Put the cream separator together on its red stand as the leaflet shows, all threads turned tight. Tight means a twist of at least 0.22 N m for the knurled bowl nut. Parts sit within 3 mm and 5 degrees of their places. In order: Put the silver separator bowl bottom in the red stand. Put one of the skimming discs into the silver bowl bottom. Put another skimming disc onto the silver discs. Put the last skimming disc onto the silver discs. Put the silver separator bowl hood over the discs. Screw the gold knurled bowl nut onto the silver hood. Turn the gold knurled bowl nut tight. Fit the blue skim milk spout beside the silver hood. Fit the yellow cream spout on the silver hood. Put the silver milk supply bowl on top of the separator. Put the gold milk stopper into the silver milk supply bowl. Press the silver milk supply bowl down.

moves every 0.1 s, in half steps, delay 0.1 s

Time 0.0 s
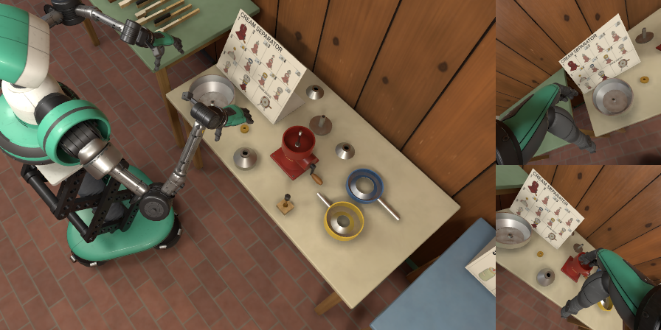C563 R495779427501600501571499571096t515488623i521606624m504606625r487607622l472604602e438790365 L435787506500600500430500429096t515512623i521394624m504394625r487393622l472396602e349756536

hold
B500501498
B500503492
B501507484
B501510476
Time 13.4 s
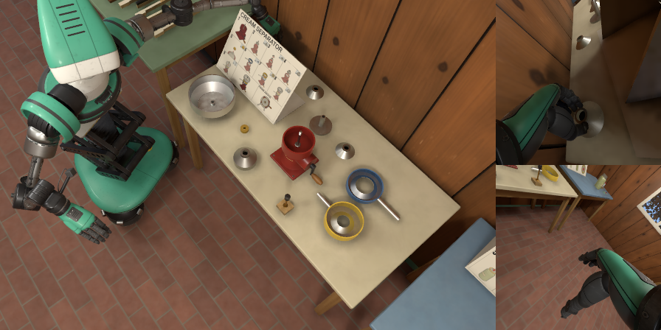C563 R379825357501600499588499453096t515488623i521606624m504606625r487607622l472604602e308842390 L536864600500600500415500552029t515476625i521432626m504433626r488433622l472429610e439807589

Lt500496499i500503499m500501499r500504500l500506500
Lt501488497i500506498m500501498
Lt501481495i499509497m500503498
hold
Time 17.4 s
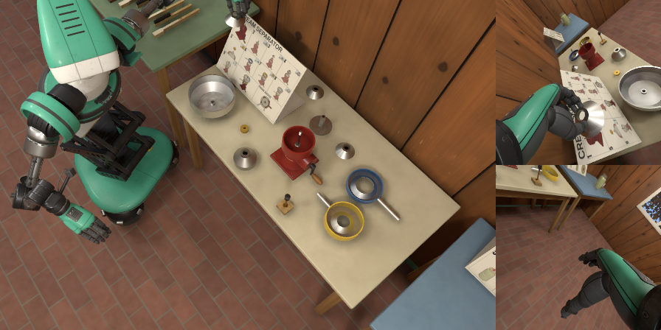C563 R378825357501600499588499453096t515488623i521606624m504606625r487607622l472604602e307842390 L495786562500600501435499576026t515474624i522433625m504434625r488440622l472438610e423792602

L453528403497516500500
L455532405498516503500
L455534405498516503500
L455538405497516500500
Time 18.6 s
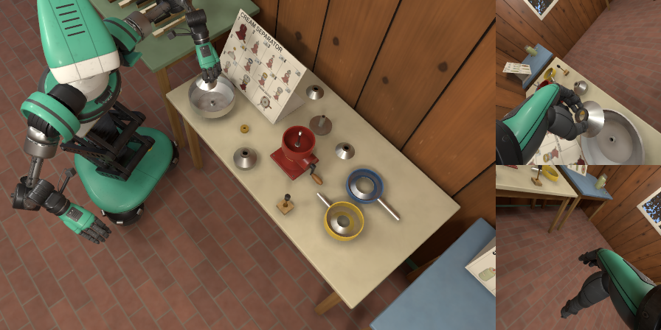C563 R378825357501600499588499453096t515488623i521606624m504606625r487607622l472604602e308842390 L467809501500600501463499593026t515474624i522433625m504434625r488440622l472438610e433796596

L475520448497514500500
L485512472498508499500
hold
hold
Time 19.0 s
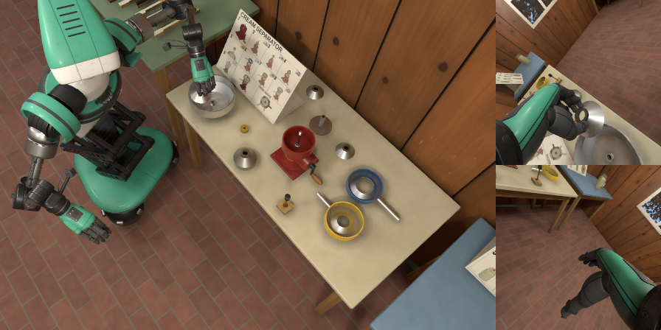C563 R379825357501600499588499453096t515488623i521606624m504606625r487607622l472604602e308842389 L463813491500600501471499596026t515474624i522433625m504434625r488440622l472438610e439799589

hold
R500494500e499494502 L499492502e498500499
R499480502e496478502 L499478502e501496496
R496462502498500499500e492460504 L498462503498500499500e497482493
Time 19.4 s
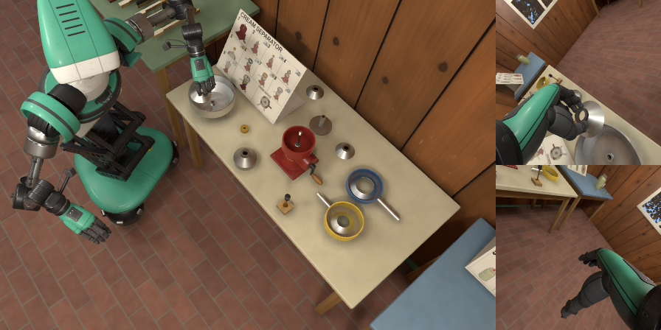C563 R379824357501600500588499453096t515488623i521606624m504606625r487607622l472604602e308841389 L463812491500600500471500596026t515474624i522433625m504434625r488440622l472438610e439799589

R496450502e490448503 L496450502e497476490
R497442500e493442500 L497442500e500474486
R500450500e492444501 L500450500e498472486
R500458500e491450506 L500458500e494470491
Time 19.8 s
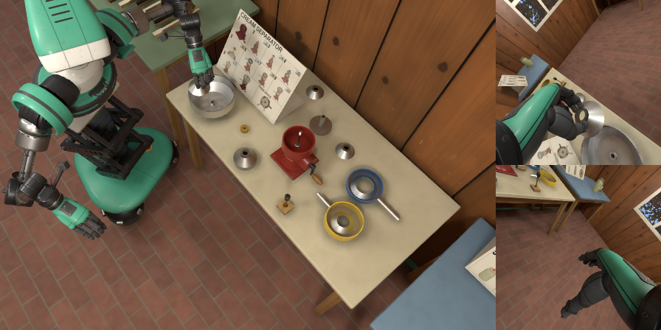C563 R378814358502600499588498453096t515488623i521606624m504606625r487607622l472604602e306831389 L462802492501600499471501596026t515474624i522433625m504434625r488440622l472438610e439794587

R500462500e490454508 L501462498e493468493
R500462500e493454507 L501462498e494470491
R501464498e491454506 L501466498e494474491
R503474500e491458509 L503474500502500501500e491478491
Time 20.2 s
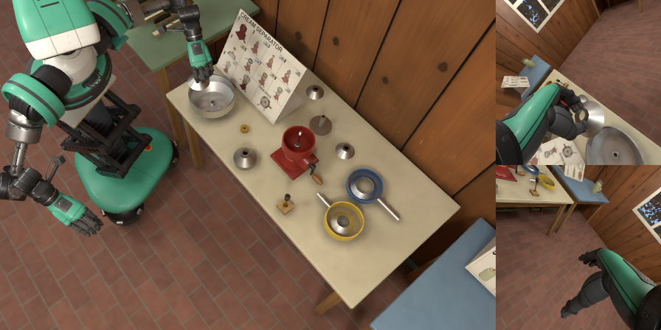C563 R378804357501600499588498453096t515488623i521606624m504606625r487607622l472604602e304820390 L463792492500600500471500596026t515474624i522433625m504434625r488440622l472438610e438787584

R503488500502500501500e492472511 L503488500e493490493
Le496502495
R500502500
hold
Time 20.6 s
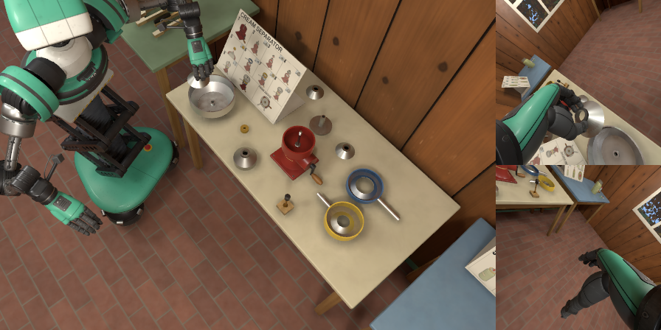C563 R378802357501600500588499453096t515488623i521606624m504606625r487607622l472604602e303813392 L463790492500600500471500596026t515474624i522433625m504434625r488440622l472438610e437785583

hold
hold
B501499501
Lt502484496i498511498m501506498 B504496505
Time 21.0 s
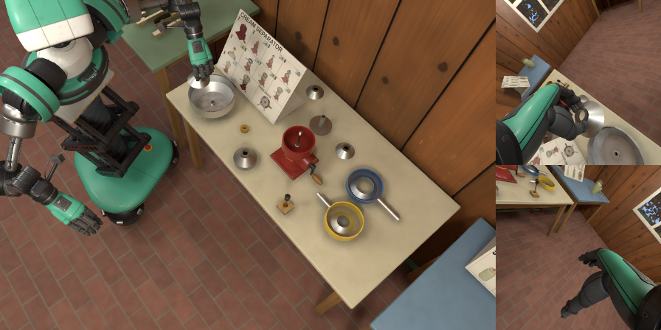C563 R378802357501600500588499453096t515488623i521606624m504606625r487607622l472604602e303814392 L463790492500600500471500596026t515474624i522433625m504434625r488440622l472438610e437785583

B507492510
B511487516
B515483521
B519479526
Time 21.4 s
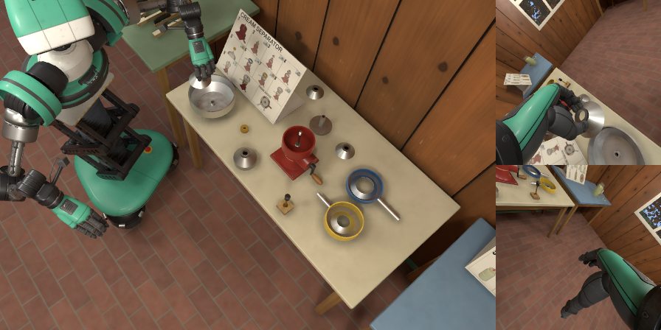C563 R384802355501600499590499456096t515488623i521606624m504606625r487607622l472604602e307814387 L464790491500600500469500595027t516474624i521432626m504434625r488440622l472438610e436785581

B522476531
B526472536
L501500498 B529469541
B532466545
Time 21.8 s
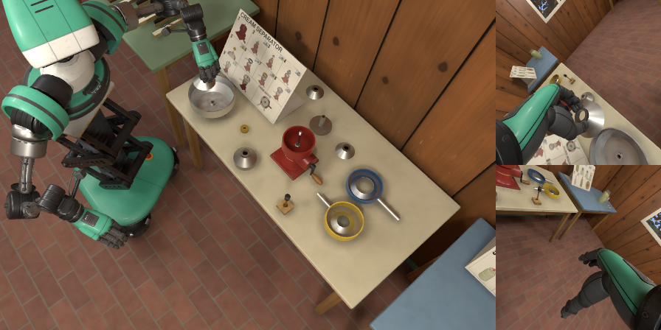C563 R403802345501600499594499465096t515488623i521606624m504606625r487607622l472604602e321814371 L469790489500600500459500591027t516474624i521432626m504434625r488440622l472438610e432785576

B535463548
B538460552
B540458555
B542456558
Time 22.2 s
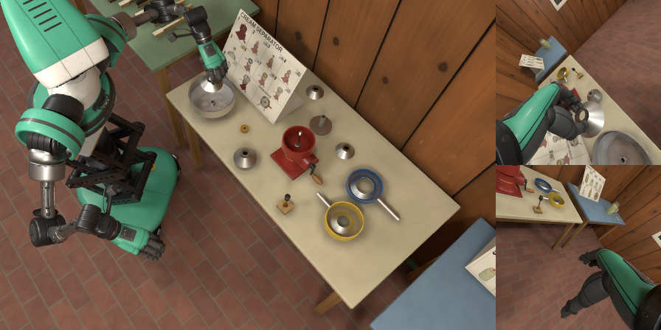C563 R433802334501600500598499480096t515488623i521606624m504606625r487607622l472604602e347814349 L476790487500600500445500584027t516474624i521432626m504434625r488440622l472438610e426785568

B544455560
B546453562
Lt500484496 B547452564
B547451565
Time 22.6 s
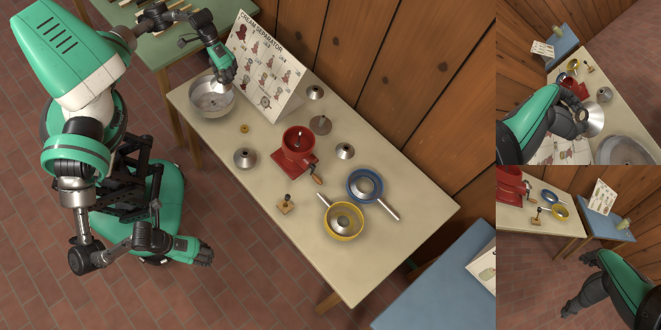C563 R471802328501600500600499498096t515488623i521606624m504606625r487607622l472604602e383814327 L485790486500600500431500572026t516474624i521432626m504434625r488440622l472438610e422785557

B547451565
B548451565
B548451565
B547452564
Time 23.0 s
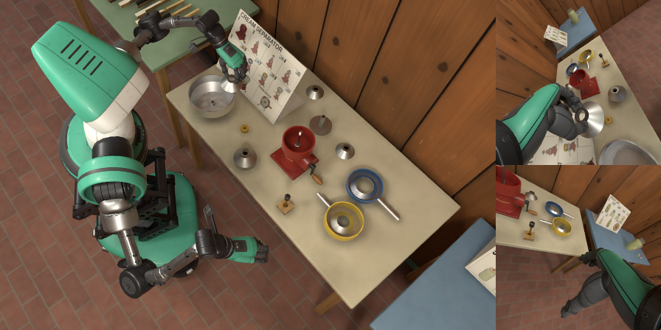C563 R512802329501600500598499518096t515488623i521606624m504606625r487607622l472604602e425814311 L495790487500600500418500558027t516474624i521432626m504434625r488440622l472438610e418785545

B546453563
B545454561
B543455559
B541457557
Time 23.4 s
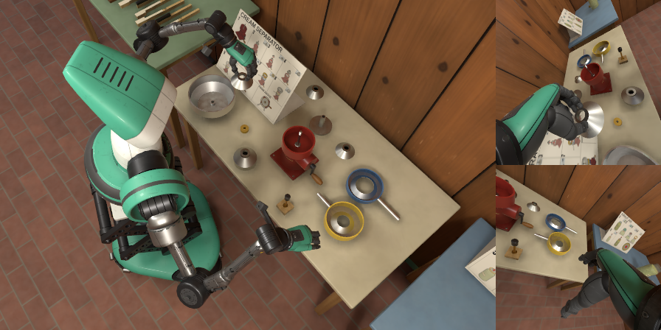C563 R550802338501600500593499536096t515488623i521606624m504606625r487607622l472604602e469814304 L504790490500600500409500541027t516474624i521432626m504434625r488440622l472438610e418785532

B539459554
R499498502 B537461550
B534464547
B531467543
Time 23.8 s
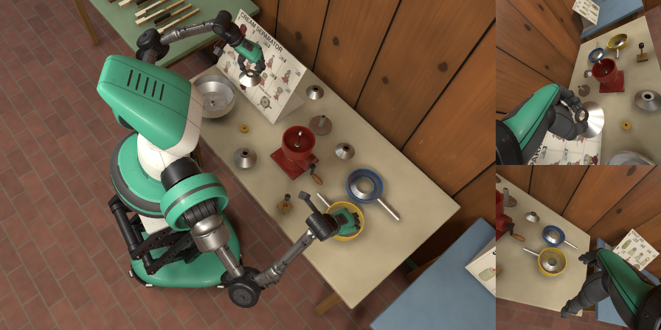C563 R577802349501600500587499549096t515488623i521606624m504606625r487607622l472604602e507814305 L510790493500600500404500528027t516474624i521432626m504434625r488440622l472438610e420785521

B527470538
B524474534
B521478529
B517481524
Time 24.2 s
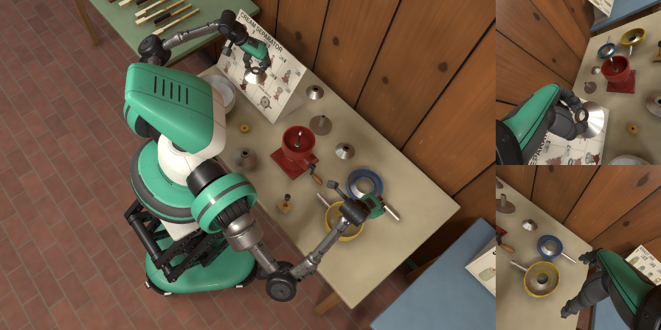C563 R601802363501600501580499560096t515488623i521606624m504606625r487607622l472604602e534814309 L516790497499600500401499515027t516474624i521432626m504434625r488440622l472438610e422785513

B513485519
B510489514
B506493508
hold
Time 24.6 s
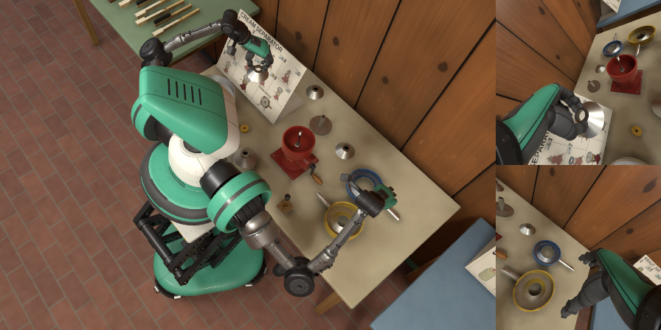C563 R610802369501600501577499564096t515488623i521606624m504606625r487607622l472604602e548814312 L518790498499600500401499510027t516474624i521432626m504434625r488440622l472438610e423785510

hold
R495498504
R495506521500498500500t500506501i500494501m500494500r500494500l500496502e500490490
R495518545500494500500t500511501i500489501m500488500r500488500l500491504e503480482
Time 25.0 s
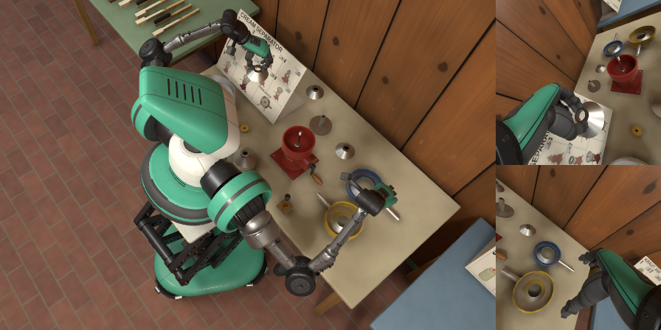C563 R610802370501600501577499564096t515488623i521605624m504606625r487606622l472604602e549814313 L517790498500600500400500510027t516474624i521432626m504434625r488440622l472438610e423785509

R490528569500490500500t500511501i500488501m500488500r500488500e510482492
R484532589500488500500t500512500i500488500m500488500r500488500
R484534599502488501500t500512500i500489500m500488500r500488500l501495503
R483536601503488500500t500512500i500490500m500488500r500488500l501490503
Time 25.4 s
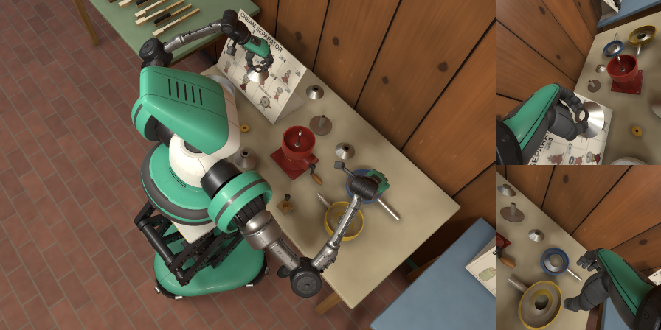C563 R607808386500600500572500570071t515503624i521589626m504590625r488590622l472595606e552810311 L518790498500600500400500510027t516474624i521432626m504434625r488440622l472438610e424785509

R483538601503488500500t500512500i500489500m500488500r500488500l500485502
R483538601503488500500t500511500i500489500m500488500r500489500l500485501e529512552
R485536602503488500500t500509500i500495500m500495500r500495500l500490500e526522564 Lt499484496i500512496
R484536603503488500500t500502500i500496500m500496500r500496500e521526574
